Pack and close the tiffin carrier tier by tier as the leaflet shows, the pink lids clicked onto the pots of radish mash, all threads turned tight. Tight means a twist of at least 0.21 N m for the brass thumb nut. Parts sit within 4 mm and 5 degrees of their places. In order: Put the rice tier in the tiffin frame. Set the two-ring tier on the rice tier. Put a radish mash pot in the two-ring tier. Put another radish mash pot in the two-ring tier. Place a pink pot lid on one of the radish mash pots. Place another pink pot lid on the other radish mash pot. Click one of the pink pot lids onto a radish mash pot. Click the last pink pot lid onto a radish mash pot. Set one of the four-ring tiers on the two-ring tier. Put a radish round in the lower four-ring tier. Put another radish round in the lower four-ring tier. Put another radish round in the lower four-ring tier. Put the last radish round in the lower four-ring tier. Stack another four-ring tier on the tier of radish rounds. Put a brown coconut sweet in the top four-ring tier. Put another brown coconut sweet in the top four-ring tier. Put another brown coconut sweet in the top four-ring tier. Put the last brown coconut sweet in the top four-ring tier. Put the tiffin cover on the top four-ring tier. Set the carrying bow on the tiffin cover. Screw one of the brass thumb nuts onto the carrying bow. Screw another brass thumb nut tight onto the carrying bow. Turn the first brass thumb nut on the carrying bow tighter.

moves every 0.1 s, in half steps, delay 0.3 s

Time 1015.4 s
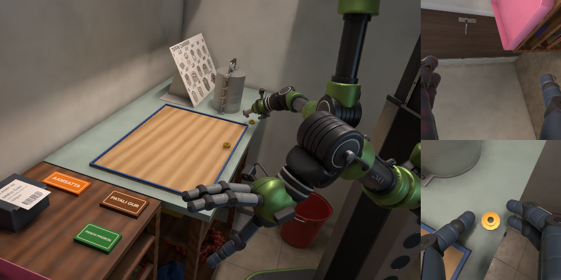C529 R566656592490567573598493521040t500471645i512528646m488529646e605592474 L508593342413534464531594513126t500575645i512426647m488426647e623596390

R500526500
R500522500
R502514500
hold
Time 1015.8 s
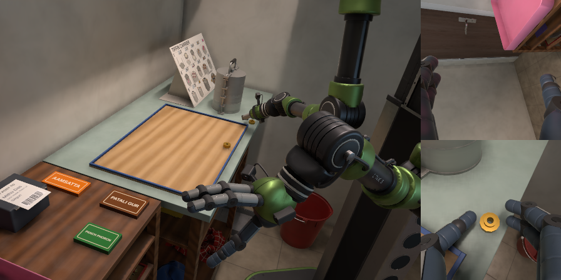C529 R566659592494559581595479522036t500473645i512526647m488527646e607592473 L508593342413534464531594513126t500575645i512426647m488426647e623596390

hold
Rt500501500i500498500m500499500
Rt500510500i500490500m500491500
Rt500502500i500498500m500499500
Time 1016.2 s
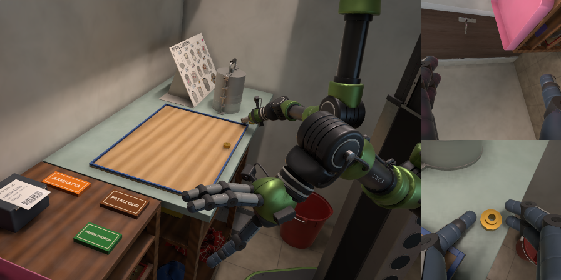C529 R566661592494557582595479521037t500472645i512526647m488527646e607592474 L508593342413534464531594513126t500575645i512426647m488426647e623596390

Rt500508498i500494499m500494499
Rt500513496i500490497m500490497
Rt500515495i500488496m500487497
Rt500509497i500493498m500490498
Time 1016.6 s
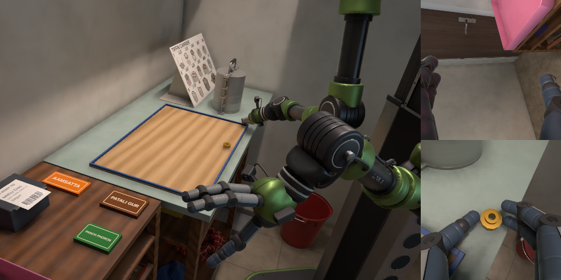C529 R566662592494557582595479521027t500478645i512521647m488522646e607592474 L508593342413534464531594513126t500575645i512426647m488426647e623596390

Rt500503499i500500501m500491498
Rm500490497
Ri500502501
Rt500505499i500500499m500490497
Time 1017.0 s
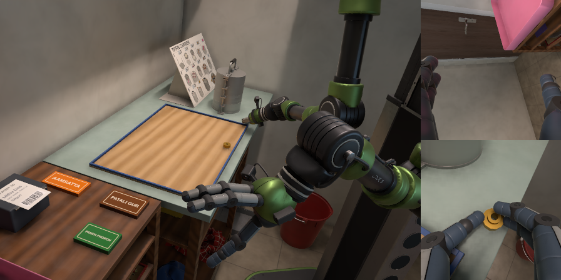C529 R566662592495558582595479521017t500483644i512512644m488522647e607592474 L508593342413534464531594513126t500575645i512426647m488426647e623596390

hold
hold
R500488500t500507498i500499500m500490497
R500478500
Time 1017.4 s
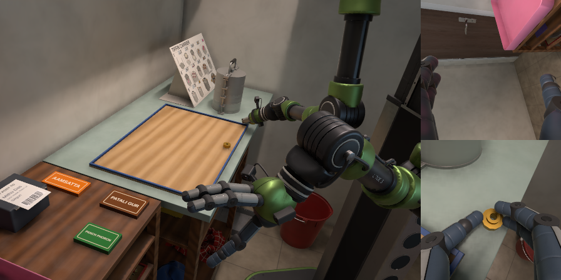C529 R566662592495558582595478521019t500481644i512513645m488522646e607592474 L508593342413534464531594513126t500575645i512426647m488426647e623596390

R494462496496498500500m500489497
R484452493492494498500i500499500
R465456484484490497500t500508498i500498500m500488497
R448466475474484498500t500509497m500487496
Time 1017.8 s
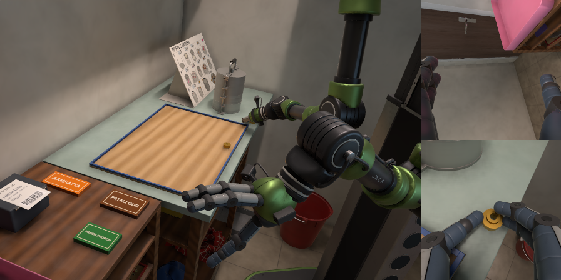C529 R566661592495558582595479521018t500482644i512512644m488522646e608592474 L508593342413534464531594513126t500575645i512426647m488426647e623596390

R434476468466480496500t500511496i500497499m500485495
R426480464462478494500i500497499m500484495
R426486464459478490500t500512496i500497499m500483495
R428490468457480489500t500511496
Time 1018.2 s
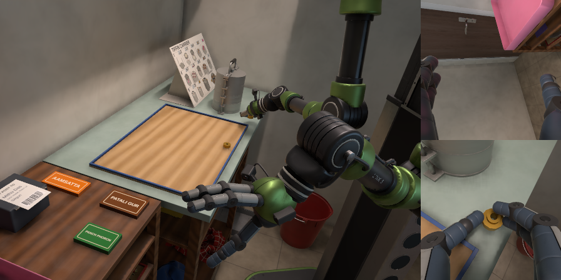C529 R560654590491564576594480528017t500482645i512511644m488522647e609592473 L508593342413534464531594513126t500575645i512426647m488426647e623596390

R432496472455480489500
R436500474455482489500i500498500m500481494
R438502474455482487500
R438502474455482485500
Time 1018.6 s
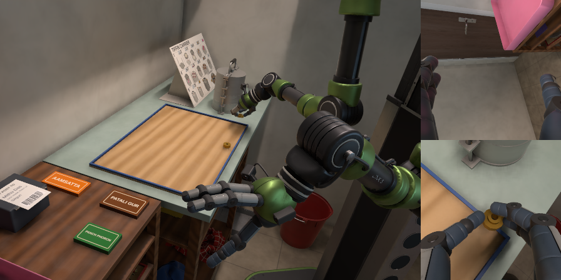C529 R548652583486580558589484543014t500484644i512508643m488523647e608594482 L508593342413534464531594513126t500575645i512426647m488426647e623596390

R438504474455482485500
R438504474455484483500t500492504i500510504m500506503
R438506476457484483500t500490505
R447504479463486484500
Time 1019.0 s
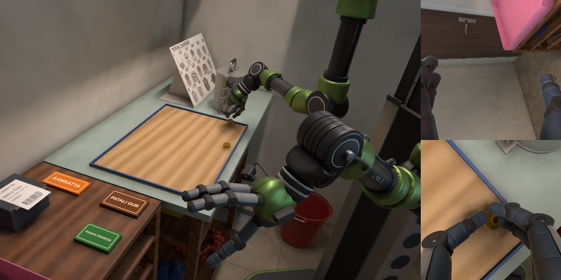C529 R537652578488593535582490556001t500490642i512506643m488510644e602595495 L508593342413534464531594513126t500575645i512426647m488426647e623596390

R467500486
R488498493i500501500
R500498496496498498500
hold
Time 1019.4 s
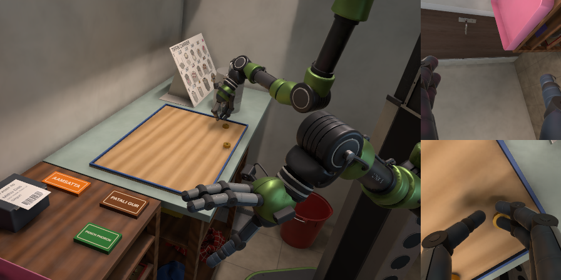C529 R526654574496599510576497565014t500484645i512515647m488515646e592594509 L508593342413534464531594513126t500575645i512426647m488426647e623596390

hold
hold
Rt500498500i500502500m500502500
Rt500482504i500518504m500518504
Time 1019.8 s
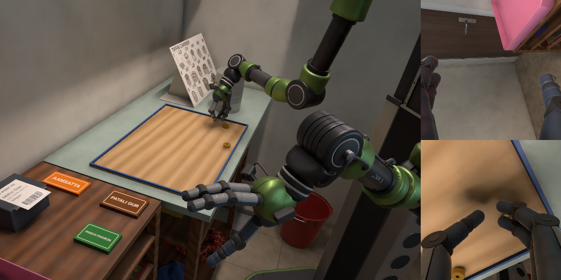C529 R525654573498600505575498566015t500483646i512515647m488516647e590594512 L508593342413534464531594513126t500575645i512426647m488426647e623596390

Rt500461503i500549501m500546502
Rt500433491i500570490m500566492
Rt500434480i500559484m500562483
Rt500454479i500535485
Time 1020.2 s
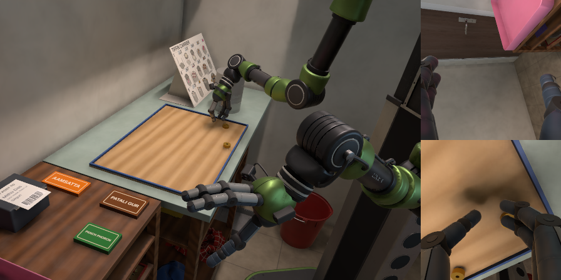C529 R525654573498600505575498566035t500473648i512525650m488526649e590594512 L508593342413534464531594513126t500575645i512426647m488426647e623596390

Rt500477484i500523485m500524484
Rm500512491
Rt500497497
Rt500505503i500497501m500495502
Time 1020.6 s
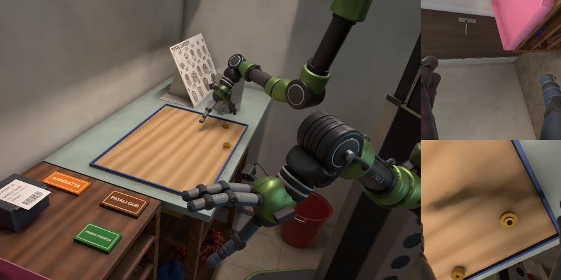C529 R525654573498600505575498566126t500402632i512591637m488593636e590594512 L508593342413534464531594513126t500575645i512426647m488426647e623596390

R504498500t500506504i500495503m500495503
R508498500t500510507i500489506m500490506
R510498499498498500500t500512509i500487508m500487508
R512498499t500512508i500488508m500488508
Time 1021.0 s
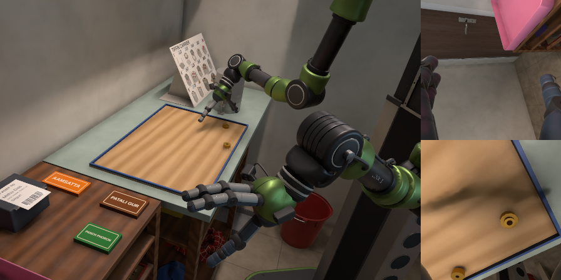C529 R525654573498600505575498566126t500401630i512599631m488598632e590594512 L508593342413534464531594513126t500575645i512426647m488426647e623596390

R514498499498498498500t500513508i500488508m500489507
R516496499498498498500t500513507i500489507m500489507
R518496499498498498500i500489506m500489506
R520498499498496498500t500509503i500489504m500489504
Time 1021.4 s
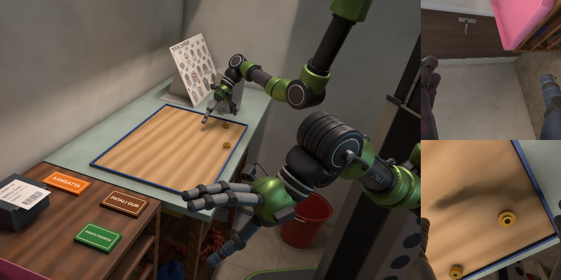C529 R526654573498600504574499567126t500414639i512586639m488585640e590594512 L508593342413534464531594513126t500575645i512426647m488426647e623596390

R522498499t500511501i500490502m500489502
R522500499498496498500t500514501i500488501m500488501
R522502499496496498500t500513500i500487500m500488500
R520504499t500512500i500488500m500488500
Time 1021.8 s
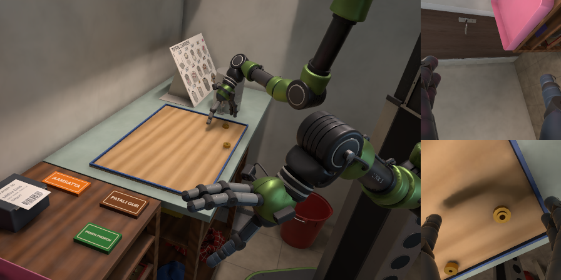C529 R529654573499600503573499568126t500427645i512572646m488572646e591594512 L508593342413534464531594513126t500575645i512426647m488426647e623596390

R518504499t500512500i500488500m500489500
R514504499498498500500t500512500i500487500m500488500
R512504499t500512500i500488500m500488500
R510504499t500512500i500488500m500488500
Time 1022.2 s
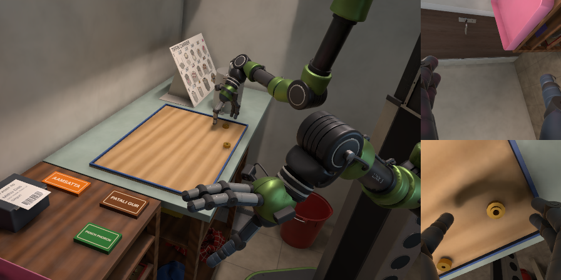C529 R532654573500600501572499570100t500442645i512559646m488558647e592594512 L508593342413534464531594513126t500575645i512426647m488426647e623596390

R508504500t500512500i500488500m500488500
R508502500500498498500t500512500i500488500m500488500
Rt500512500i500488500m500488500
Rt500505500i500489500m500489500
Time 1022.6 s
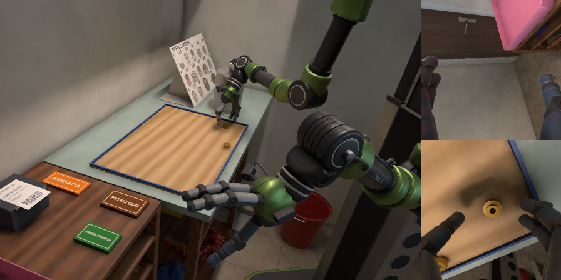C529 R534655573500600501571500570067t500458645i512542646m488543647e592594512 L508593342413534464531594513126t500575645i512426647m488426647e623596390

Rt500505500i500495500m500495500
Rt500501500i500499500m500499500
Rt500506499i500497499m500497499
Rt500501500i500499500m500499500
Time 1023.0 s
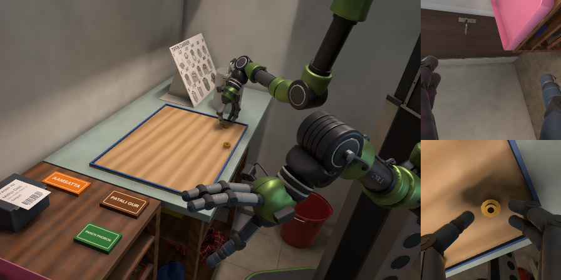C529 R535656573501600500571499571042t500470646i512529647m488529647e592594512 L508593342413534464531594513126t500575645i512426647m488426647e623596390

R502506500500500502500
R502518500t500502500i500499500m500498500
R502526498t500501500i500499500m500499500
R502526498t500503499i500498499m500497499
R500522500t500499500i500499500m500499500
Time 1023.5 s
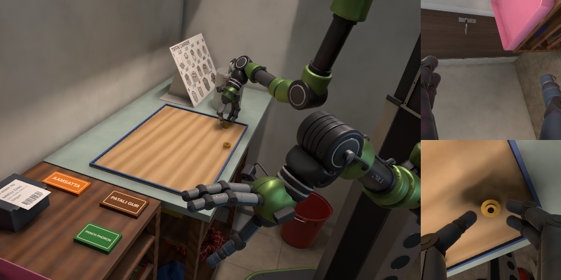C529 R535656573501600500571499571037t500473645i512527646m488527646e592594512 L508593342413534464531594513126t500575645i512426647m488426647e623596390

R500516500t500499500
R502510500
hold
Rt500505500i500495500m500495500
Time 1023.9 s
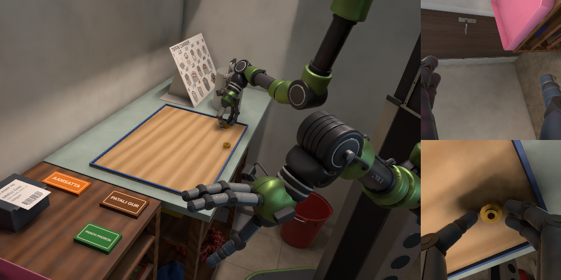C529 R534660573500600500571500571034t500475645i512526646m488526646e592594512 L508593342413534464531594513126t500575645i512426647m488426647e623596390

Rt500509500i500492500m500492500
Rt500505499i500497499m500496499
Rt500509497i500493498m500492498
Rt500512495i500491497m500490497
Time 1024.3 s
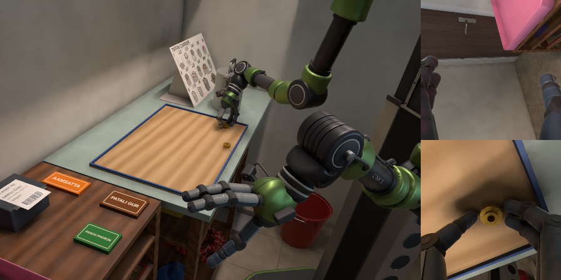C529 R534661573500600501571500571035t500474645i512526646m488525646e592594512 L508593342413534464531594513126t500575645i512426647m488426647e623596390

Rt500511497i500492498
R502502498
hold
hold
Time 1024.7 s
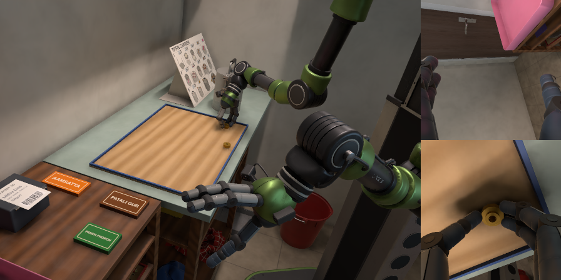C529 R534661573500600500571500571021t500481644i512519645m488520645e592594512 L508593342413534464531594513126t500575645i512426647m488426647e623596390

R502490498i500493498
R500480498502500502500
R496472498508496504500
R492470498514492505500
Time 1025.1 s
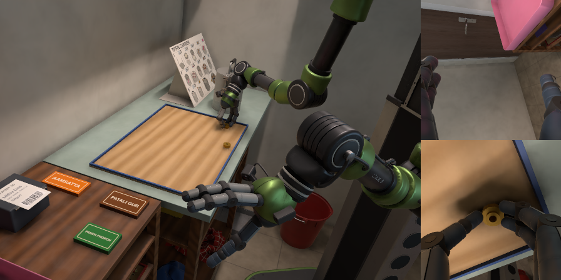C529 R534661573500600501571500571021t500481644i512519645m488520646e592594512 L508593342413534464531594513126t500575645i512426647m488426647e623596390

R486474497524488507500
R480482497531486508500
R474488498537484512500
R474494498539482514500
